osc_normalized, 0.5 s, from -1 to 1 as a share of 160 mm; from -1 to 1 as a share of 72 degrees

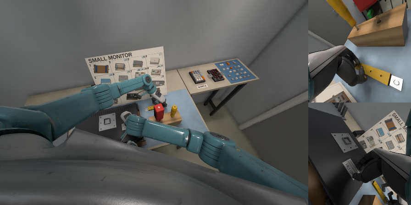R 272 210 83, 0 0 -100, 64 77 0, 20, tips 15 29 124, 21 64 125, 4 64 125. L 478 88 10, 0 0 -100, 9 100 0, 9, tips 18 -29 107, 18 -64 108, 6 -43 74. Base. Head 16 58. Camera 100 18 663, 51 14 -85, 27 -96 0

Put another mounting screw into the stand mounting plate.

[0.000, 0.000, 0.000, 0.000, 0.000, 0.000, 0.59, 0.000, 0.000, 0.000, 0.000, 0.000, 0.000, 0.000, 0.000, 0.000, 0.000, -0.002, -0.006, 0.000, 0.000, 0.000, 0.96, 0.000, -0.032, 0.000, 0.007, 0.038, 0.000, 0.000, 0.000, 0.000, 0.000, 0.000, 0.000, 0.000, 0.000]
